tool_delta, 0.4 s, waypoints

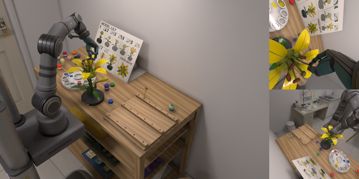R -228 733 1151, 5 72 -70, 78 41 47, 0, tips 18 35 104, 19 52 105, 5 28 64. Base. Camera 1022, 0 64 77, 100 0 0

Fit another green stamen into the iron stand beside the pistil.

R503502504500500499500t501506497i499495498m500500500 B500500500
